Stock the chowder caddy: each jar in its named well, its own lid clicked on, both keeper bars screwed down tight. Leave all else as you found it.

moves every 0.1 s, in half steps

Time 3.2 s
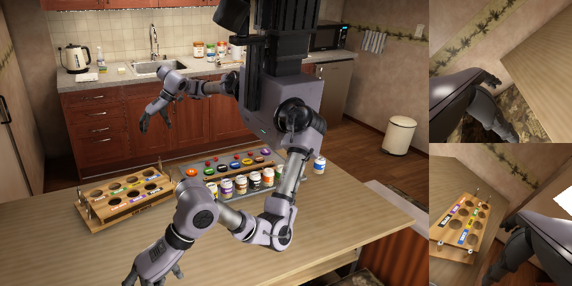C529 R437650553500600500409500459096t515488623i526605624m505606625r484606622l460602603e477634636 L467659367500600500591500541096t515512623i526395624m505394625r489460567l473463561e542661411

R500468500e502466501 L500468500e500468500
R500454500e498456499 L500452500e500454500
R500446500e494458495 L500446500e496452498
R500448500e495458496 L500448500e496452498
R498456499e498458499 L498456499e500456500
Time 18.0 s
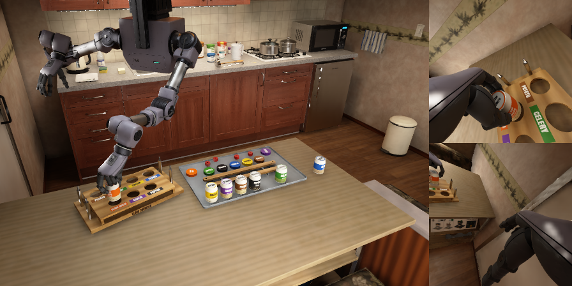C529 R316623598500600500465500406096t515488623i526605624m505606625r484606622l460602603e285606685 L404680487500600501565499576041t515482624i523426625m505425625r488457556l472459551e440639581

hold
hold
hold
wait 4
L500502500
L500506500
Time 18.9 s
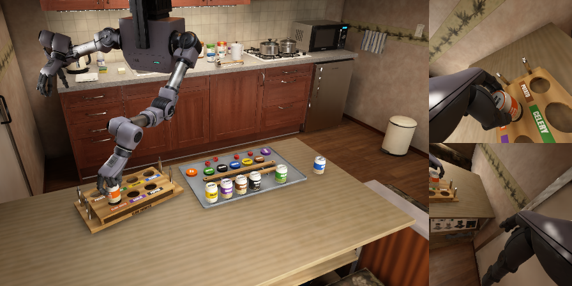C529 R316623598500600500465500406096t515488623i526605624m505606625r484606622l460602603e285606685 L404681487500600501565500576041t515482624i523426625m505425625r488457556l472459551e440639581

L500510500
L500512500
L500514500
L500516500
L500520500
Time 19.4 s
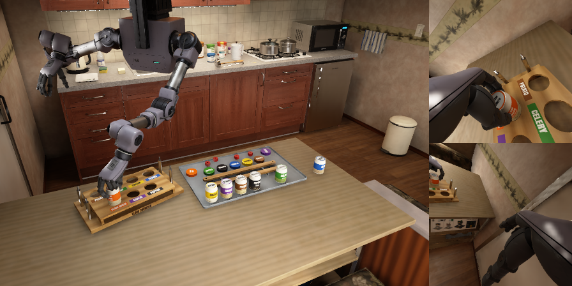C529 R316623598500600500465500406096t515488623i526605624m505606625r484606622l460602603e285606685 L404685487500600501565499576041t515482624i523426625m505425625r488457556l472459551e441639581

L500524500
L500526500
L500522500
L500518500
L500512500
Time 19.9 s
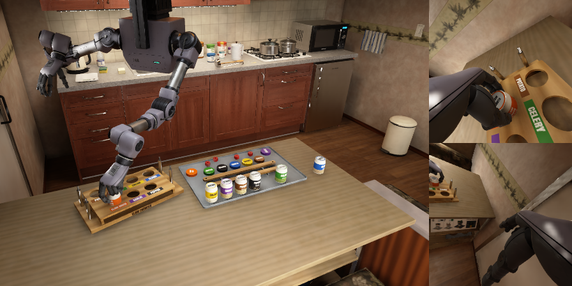C529 R316623598500600500465500406096t515488623i526605624m505606625r484606622l460602603e285606685 L404691487500600501565499576041t515482624i523426625m505425625r488457556l472459551e441639582

L500506500
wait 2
Lt501484497i499508499m500509498
Lt500499500i500501500m500501500
Lt500501500i500499500m500499500
hold
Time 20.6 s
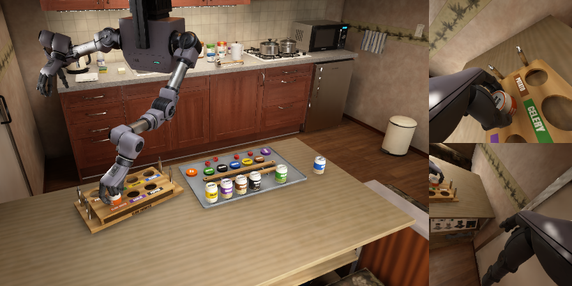C529 R316623598500600500465500406096t515488623i526605624m505606625r484606622l460602603e285606685 L404691487500600501565499576045t515485625i523425626m505424626r488457556l472459551e441639582

Lt501500500i500499500m500499500
Li500499500m500499500
Lt500504500i500495500m500495500
Lt500507500i501492500m500492500r500502504l500502504
Lr500501505l500501504
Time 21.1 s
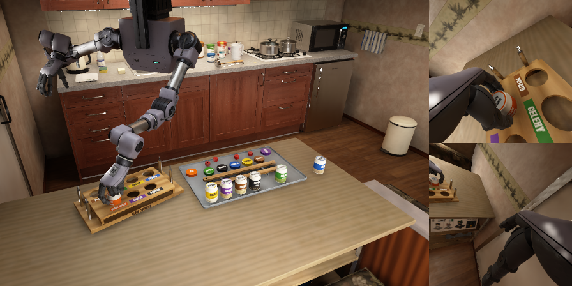C529 R316623598500600500465500406096t515488623i526605624m505606625r484606622l460602603e285606685 L404691487500600501565500576053t515488625i523420626m505419626r488457556l472460551e441639582

Lt500503500m500497500r500501505l500501504
Lr500501505l500501504
Lt500499500r500501505l500501504
Lr500501504l500501504
Lr500501503l500501502
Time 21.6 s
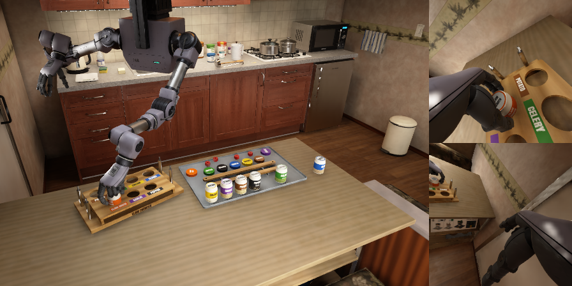C529 R316623598500600500465500406096t515488623i526605624m505606625r484606622l460602603e285606685 L404691487500600501565499576059t515491625i524416626m505416626r489459565l473462558e441639582

L500498500
L500496500
L500484500
L502466501
L513440502
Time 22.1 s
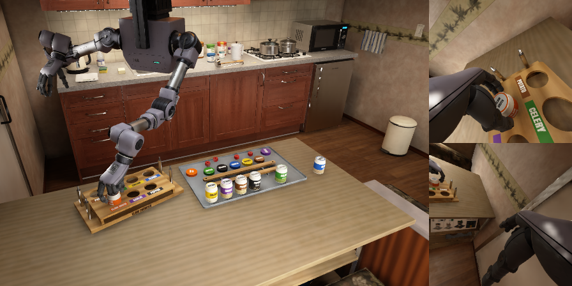C529 R315623598500600500465500406096t515488623i526605624m505606625r484606622l460602603e285606685 L404688487500600500565500576059t515491625i524416626m505416626r489460566l473462559e441640582

L529418505500502500500
L553416510500512500500
L578430517500524500500
L598454522500534500500
L606474524502538501500
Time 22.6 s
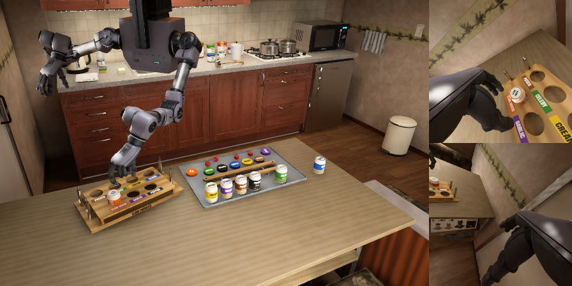C529 R315623598500600500465500406096t515488623i526605624m505606625r484606622l460602603e285606685 L419669490500600499575500566059t515491625i524416626m505416626r489460566l473462559e452643581

L612494524503540499500
L613506522503540499500
L611514523502540501500
L611518522502540501500
L615520523502540501500
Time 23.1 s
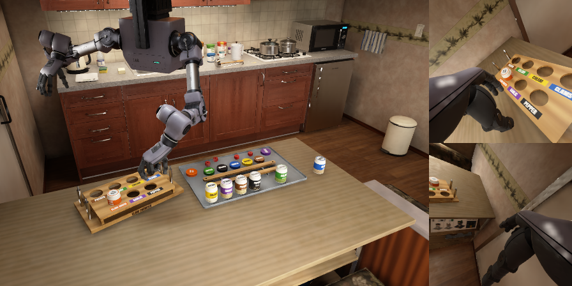C529 R315623598500600500465500406096t515488623i526605624m505606625r484606622l460602603e285606685 L444670495500600500592500539059t515491625i524416626m505416626r489460566l473462559e481643579

L613518522500540500500
L612518524500540500500
L608520524502540501500
L609520523502540501500
L611520522500540500500
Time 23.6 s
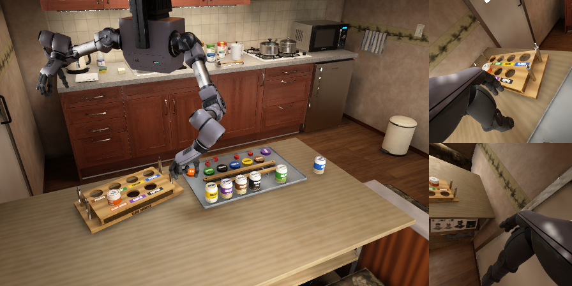C529 R316623598500600500465500406096t515488623i526605624m505606625r484606622l460602603e285606685 L476675502500600500600500499059t515491625i524416626m505416626r489460566l473462559e501635578

L602520522500532500500
L596524521501522498500
L574524517501512498500
L546526511
L520524505500502500500
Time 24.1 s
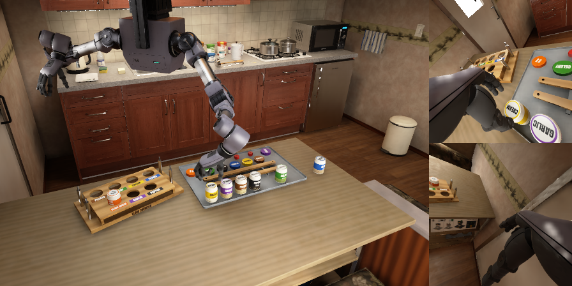C529 R316623598500600500465500406096t515488623i526605624m505606625r484606622l460602603e285606685 L497681506500600500598500482059t515491625i524416626m505416626r489460566l473462559e508629577

L506522501
L501514498
L500510500
hold
hold
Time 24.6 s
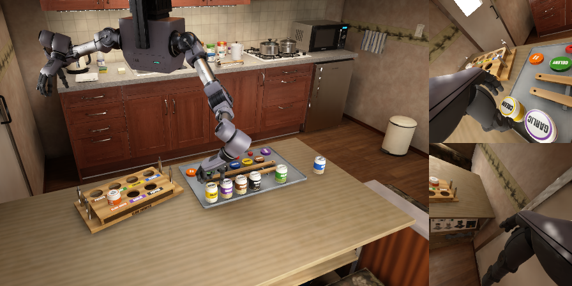C529 R315623598500600500465500406096t515488623i526605624m505606625r484606622l460602603e285606685 L498685506500600500598500481059t515491625i524416626m505416626r489460566l473462559e507629576

L498500499
hold
hold
hold
L500506500
L497514501
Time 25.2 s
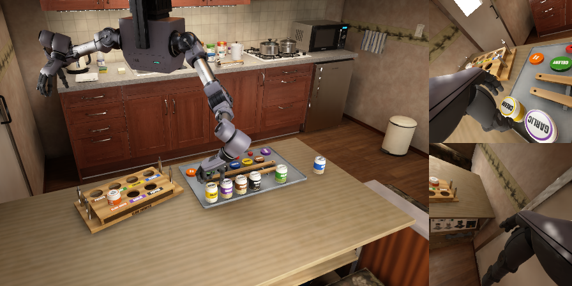C529 R316623598500600500465500406096t515488623i526605624m505606625r484606622l460602603e285606685 L498685506500600500598500481059t515491625i524416626m505416626r489460566l473462559e507629576

L497526501
L497532501
L500534500
L500532500t500499500i500501500m500502500
L500526500t500495500i500505500m500506500
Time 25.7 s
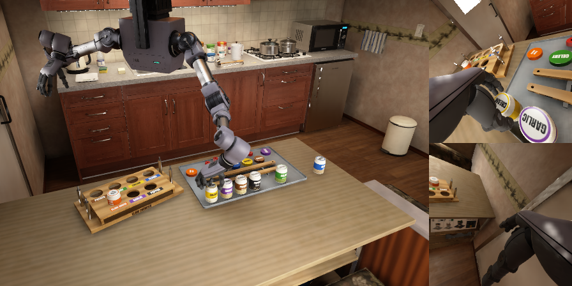C529 R316623598500600500465500406096t515488623i526605624m505606625r484606622l460602603e285606685 L498693506500600500598500481059t515491625i524416626m505416626r489460566l473462559e503630574

L500518500t500492500i499508500m500509500
Lt499489500i499510500m500511500
Lt499489500i499510500m500506500
Lt500502500i500502500m500501500
L500500500t501490498i500505499m500506498r500500499l500500499
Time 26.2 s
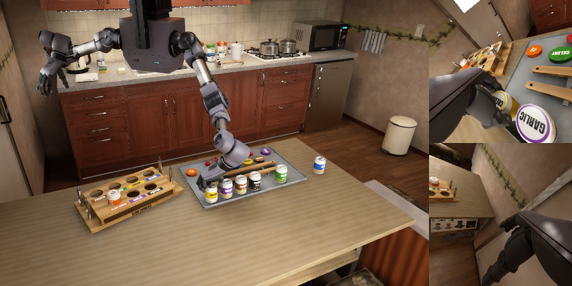C529 R316623598500600500465500406096t515488623i526605624m505606625r484606622l460602603e285606685 L498695506500600500598500481044t514484625i523425626m505425626r489460566l473462559e502630573

Lt503477495i499510498m500512496r500500497l500500498
Lt503467491i499515496m500516494l500500497
L500498500r500500497
L498482499t503467491i499518496m500517494r500500497l500500498
L498462499l500500498
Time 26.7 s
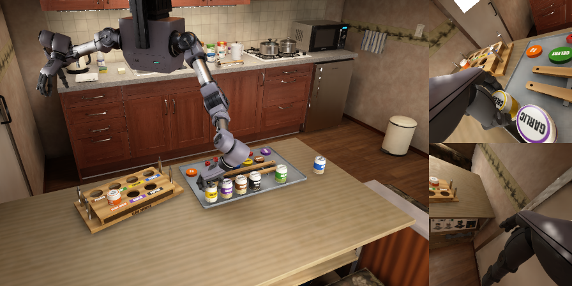C529 R315623598500600500465500406096t515488623i526605624m505606625r484606622l460602603e285606685 L498695506500600500598500481041t515482624i523426625m505427625r489460563l473463556e502630574

L496434500r500500497l500500498
L485412504
L468402507500498500500t504468491r500499497l500499498
L449406509
L430420513502496501500
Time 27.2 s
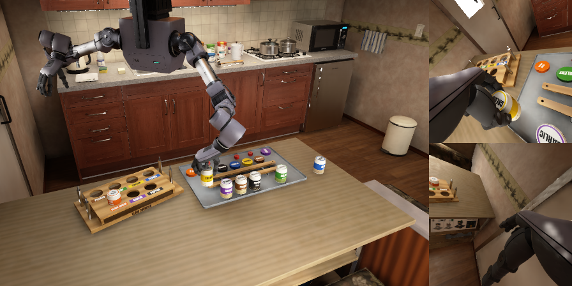C529 R316623598500600500465500406096t515488623i526605624m505606625r484606622l460602603e285606685 L491673507501600499598499482041t515483625i523426625m505427625r488459558l473462553e511630580

L411438515502494501500i499516496m500516495r500499498l500499498
L398464518501492503500
L393484520501492503500
L390500521502494501500t503469491r500499499l500499499
L389510519500494500500
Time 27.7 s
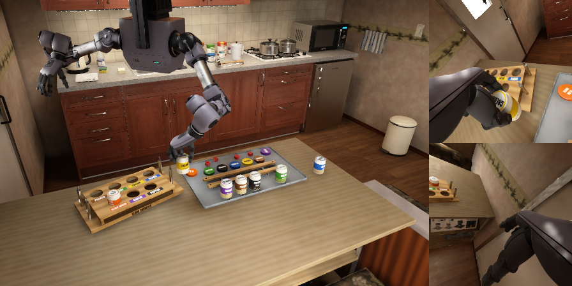C529 R316623598500600500465500406096t515488623i526605624m505606625r484606622l460602603e285606685 L466664513501600500599499488041t515483625i523426625m505427625r488458556l472461551e503638582

L391516519499492502500
L389516520499492502500
L390518521500492500500
L389518519500494500500
L389520520500494500500
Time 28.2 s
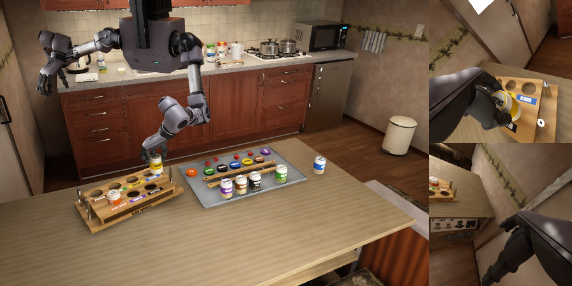C529 R315623598500600500465500406096t515488623i526605624m505606625r484606622l460602603e285606685 L438669518500600500600500495041t515483624i523426625m505427625r488457556l472460551e479649586

L391522519500494500500
L398528520500494500500
L410532517
L434536513
L466536506
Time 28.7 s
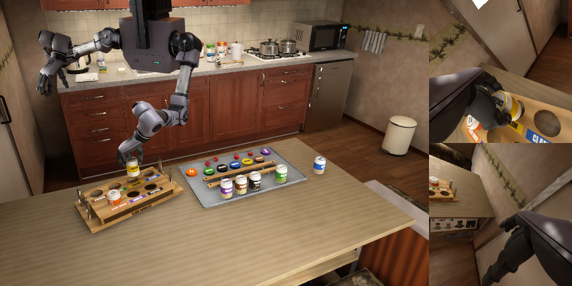C529 R315623598500600500465500406096t515488623i526605624m505606625r484606622l460602603e285606685 L414676523500600500600500498041t515483624i523426625m505427625r488457556l472460551e454652593

L490530502
L497520501
L500508500
hold
hold
hold
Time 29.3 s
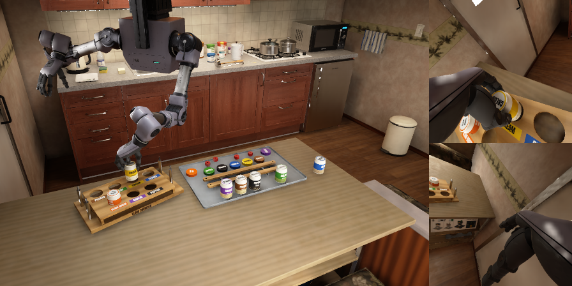C529 R316623598500600500465500406096t515488623i526605624m505606625r484606622l460602603e285606685 L412681523500600500600500498041t515483624i523426625m505427625r488457556l472460551e453653595

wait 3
L500502500
L497504501
L497508501
L499512502t503470492i499515497m500515496
L502516501
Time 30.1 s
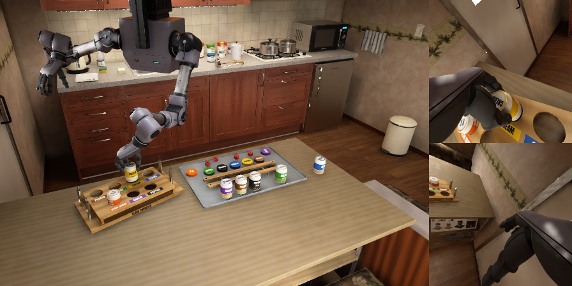C529 R315623598500600500465500406096t515488623i526605624m505606625r484606622l460602603e285606685 L412683524500600500600500498041t515483624i523426625m505427626r488457556l472460551e453653595

L500518500
L500520500500498500500m500515495
L500524500t503471493
L500526500t503472493m500514495
L500524500i499515497
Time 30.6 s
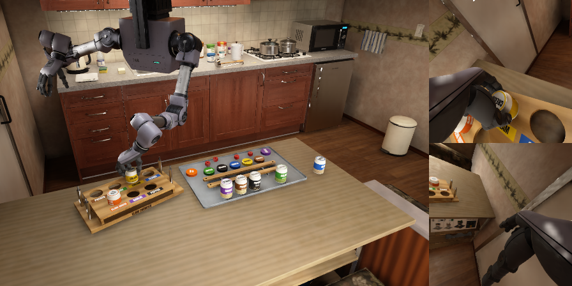C529 R316623598500600500465500406096t515488623i526605624m505606625r484606622l460602603e285606685 L412689523500600500600500499041t515483624i523426626m505427626r488457556l472460551e453653597

L500518500
L500512500
L500504500
L500502500
hold
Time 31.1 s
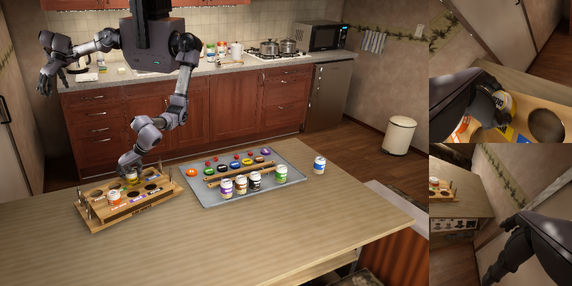C529 R316623598500600500465500406096t515488623i526605624m505606625r484606622l460602603e285606685 L412691524500600500600500499041t515483624i523426626m505427626r488457556l472460551e454654597

hold
Lt502479496i499511498m500511497
L500498500t500493499i500504499m500504499
Lt500501500i500499500m500499500
hold
Li500499500m500499500
Lt501500500i500499500m500499500
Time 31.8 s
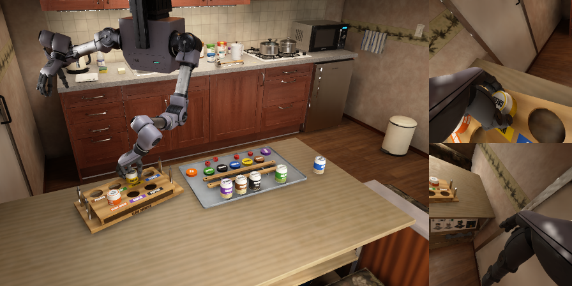C529 R316623598500600500465500406096t515488623i526605624m505606625r484606622l460602603e285606685 L412691524500600500600500499045t515485625i523424626m505425626r488457556l472460551e454654597

Lt500502500i500497500m500497500
Lt500505500i501494500m500492500r500501503l500501502
Lt499507500i501492500m500491500r500502506l501502505
Lt500504500i501495500m500494499r500503507l501503506
Lr500501506l500502505
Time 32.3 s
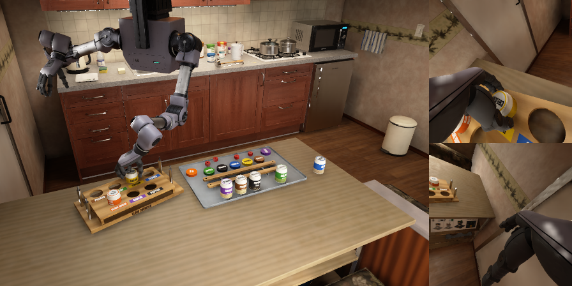C529 R316623598500600500465500406096t515488623i526605624m505606625r484606622l460602603e285606685 L412691523500600500600500499059t515491625i524416626m505417626r489459561l473462555e454654597

Lr500500504l500500504
Lr500500503
hold
Ll500500501
L500498500t500499500
L500492500
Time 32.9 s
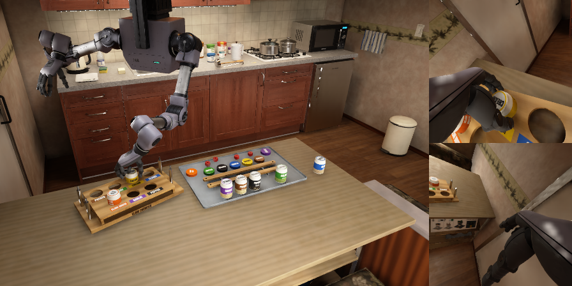C529 R316623598500600500465500406096t515488623i526605624m505606625r484606622l460602603e285606685 L412691524500600500600500499059t515491625i524416626m505416625r489460566l473462559e454654597

L500474500
L503452499
L519432498
L542424495500502500500
L574442493500504500500
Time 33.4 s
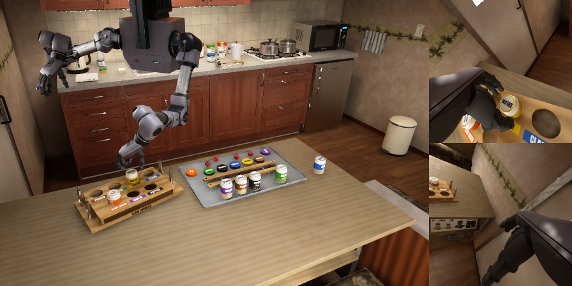C529 R315623598500600500465500406096t515488623i526605624m505606625r484606622l460602603e285606685 L416678523500600500600500499058t515490625i524416626m505416625r489460566l473462559e456653594

L602466491500506500500
L618490489503506499500
L617502491502506501500
L620508490502506501500
L620508490500506500500
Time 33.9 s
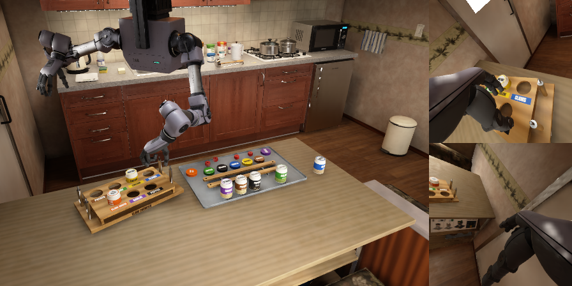C529 R316623598500600500465500406096t515488623i526605624m505606625r484606622l460602603e285606685 L444674520500600500600500493058t515490625i524416626m505416625r489460566l473462559e486650590

L619508487500506500500
L618508489500506500500
L620510490500506500500
L618508489500506500500
L618508489500508500500
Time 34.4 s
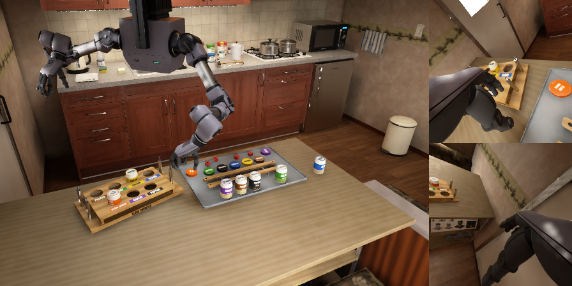C529 R316623598500600500465500406096t515488623i526605624m505606625r484606622l460602603e285606685 L475676517500600500599500488058t515490625i524416626m505416625r489460566l473462559e512638589

L618508489500508500500
L615508490500506500500
L618510489501506498500
L611512490
L593516491
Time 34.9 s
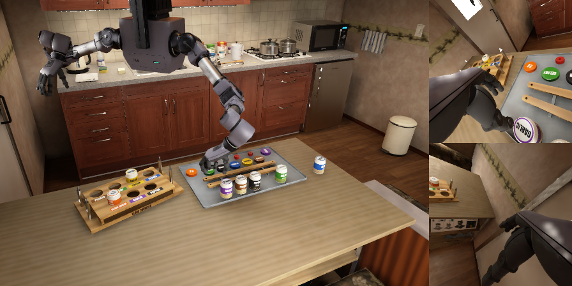C529 R316623598500600500465500406096t515488623i526605624m505606625r484606622l460602603e285606685 L504679514500600500598500482058t515490625i524416626m505416625r489460566l473462559e521628586

L564520495500502500500
L532522497
L512524499
L503520499
L498512499
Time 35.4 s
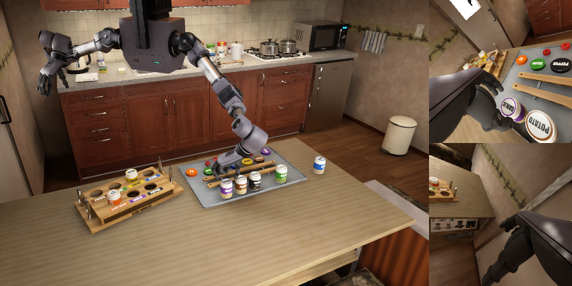C529 R316623598500600500465500406096t515488623i526605624m505606625r484606622l460602603e285606685 L514684513499600500598501481058t515490625i524416626m505416625r489460566l473462559e518626582

L498506499
hold
hold
L500500500
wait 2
L500506500
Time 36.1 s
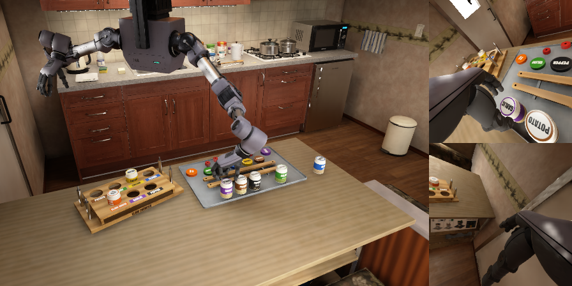C529 R316623598500600500465500406096t515488623i526605624m505606625r484606622l460602603e285606685 L514685513500600500598500481058t515490625i524416626m505416625r489460566l473462559e518626582

L501514503
L499524502
L499532502
L498536499
L500534500t500499500i500501500m500502500
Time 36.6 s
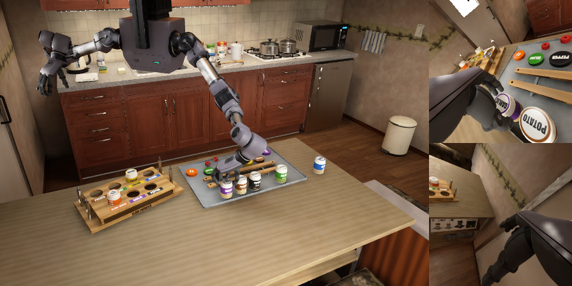C529 R315623598500600500465500406096t515488623i526605624m505606625r484606622l460602603e285606685 L514692513500600500598500481058t515490625i524416626m505416625r489460566l473462559e515628580

L500526500t500495500i500505500m500505500
L500518500t500492500i499508500m500508500
Lt500489500i499511500m500510500
Lt500489500i499507500m500510500
L500500500t500493499i500504499m500503499
Lt501481496i499508498m500506497r500500497l500500498
